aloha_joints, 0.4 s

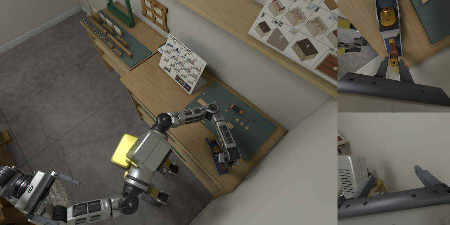R joints 59 145 46 71 -37 115 -159, -39 -273 683, 97 6 -24, 8 -99 7, 110. L joints 77 41 -72 101 -97 102 162, 450 178 132, -1 1 -100, 97 25 0, 29. Torso joints 438. Base. Camera 314 -164 1321, -23 41 -88, 93 37 -7
[1.352, 0.720, -1.250, 1.759, -1.699, 1.779, 2.824, 0.26, 1.033, 2.539, 0.809, 1.237, -0.650, 2.004, -2.769, 1.00, 0.438, 0.000, 0.000, 0.000]

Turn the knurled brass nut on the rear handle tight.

[1.353, 0.723, -1.252, 1.763, -1.700, 1.776, 2.750, 0.14, 1.033, 2.540, 0.809, 1.237, -0.650, 2.004, -2.769, 1.00, 0.438, 0.000, 0.000, -0.001]
